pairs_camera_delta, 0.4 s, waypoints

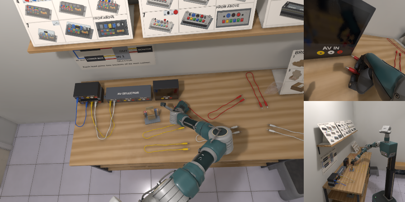R 170 53 1371, -9 27 96, 61 -74 26, 11, tips 17 28 107, 18 65 108, 6 43 75, -10 40 66, -22 39 60. Base. Camera 1276, -10 -41 -91

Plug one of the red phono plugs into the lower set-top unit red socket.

position x=+0 y=+0 z=+0 grip=+1 thumb thumb_x=+0 thumb_y=-1 thumb_z=+0 index index_x=-1 index_y=+1 index_z=+0 middle middle_x=+0 middle_y=+0 middle_z=-1 ring ring_x=+0 ring_y=-1 ring_z=+0 little little_x=+1 little_y=+1 little_z=-1 | base forward=+0 left=+0 turn_left=+0.0
